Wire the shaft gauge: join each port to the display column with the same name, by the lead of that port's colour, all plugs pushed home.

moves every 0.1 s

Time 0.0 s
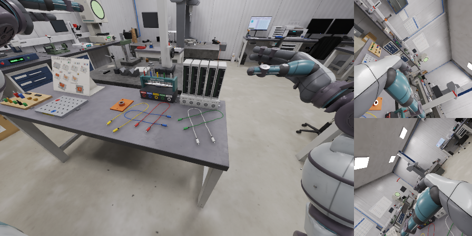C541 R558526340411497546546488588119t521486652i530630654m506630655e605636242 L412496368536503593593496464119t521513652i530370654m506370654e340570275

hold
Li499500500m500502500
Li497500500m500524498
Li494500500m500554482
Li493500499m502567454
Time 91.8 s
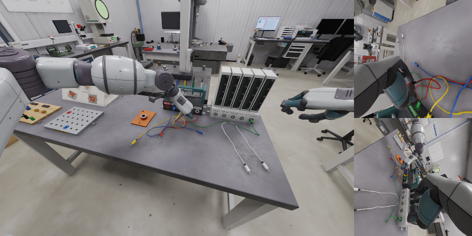C541 R608569331512585551415482550009t524537633i526579635m508554593e663570197 L510608386517583554421478558000t523455632i527429635m509444578e384531327

L449506534480484496500t504484491i503517489m500500498e480516489
L450510536478484494500t504485492m500500499e488521494
L453516538478485493500t505482491i503519488e494524497
L459526538479486492500t505480489i502521486m500500501e502529502
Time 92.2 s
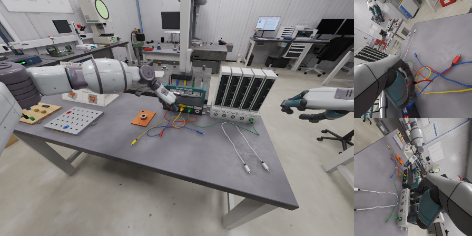C541 R608569331512585551415483550009t524537633i526579635m508554593e663570198 L490612398514594532410499543000t523455632i530429635m509444577e378539324

L472532536484488492500t506477487i503523484e510528506
L486535532491491495500i504523484e517525510
L497526523496494498500e517517509
L502517514e513511507
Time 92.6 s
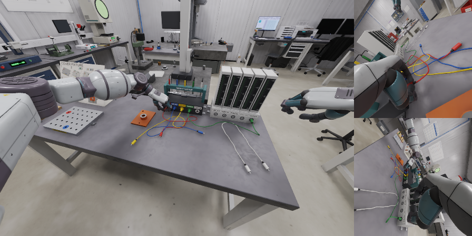C541 R608569330512585551415483550009t524537633i526579635m508554593e663570197 L479626412520597514405516526000t523455632i527429635m509444578e384550327

L503505507e507503504
Lt505480489i504520486
Lt505484492i504517489m500499498
Lt504488494i502514491m500499497
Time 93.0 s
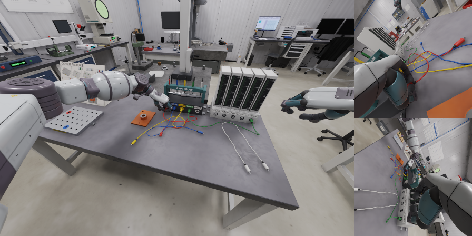C541 R608569330512585551415483550009t524537633i526579635m508554593e663570198 L480628415520597514405516525000t523455632i528429635m509444578e386551328

Lt504491496i502511494m500500499
hold
hold
L501500501
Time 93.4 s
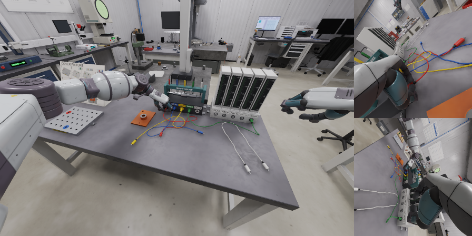C541 R608569330512585551415483550009t524537633i526579635m508554593e663570197 L480628414519597515405515525000t525456633i527429635m509444577e386551328

L502500504501502500500i502510494m500500502
L503501506501503500500
L503501506500502500500
L501500505
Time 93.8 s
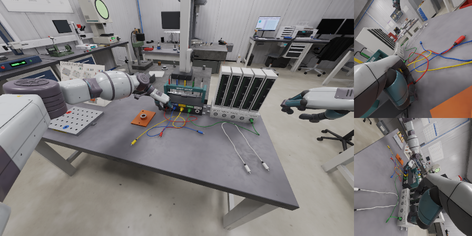C541 R608569330512585551415483550009t524537633i526579635m508554593e663570197 L481628416520597515405515528000t525456633i527429635m509444578e389552329

hold
L500500500
hold
hold
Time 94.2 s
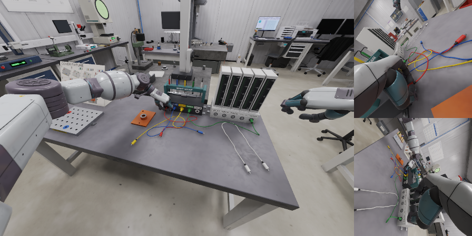C541 R608569330512585551415483550009t524537633i526579635m508554593e663570198 L481628417520597515405515528000t525456633i527429635m509444578e389552330

L501500502500502500500
L500500503501503500500
L501500504
L500499504500501501500
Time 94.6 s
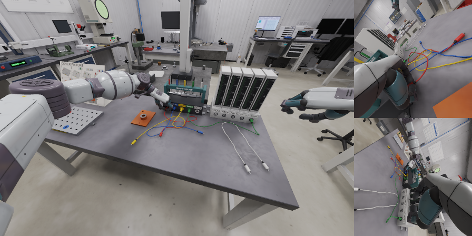C541 R608569330512585551415483550009t524537633i526579635m508554593e663570197 L481628418520597515406515531000t525456633i527429635m509444578e391552330

L500499504
L500499505500500500500t501487494i503513492
L500499506t501485493i503515491
L500499506t501482491i503517489
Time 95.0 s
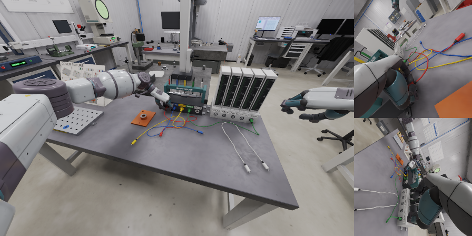C541 R608569330512585551415483550009t524537633i526579635m508554593e663570198 L481627419520597515406515532000t526456633i528429634m509444578e392552331

L501499504t501480489i503520487
Lt502477487i504522485
Li504523484
Lt502477487
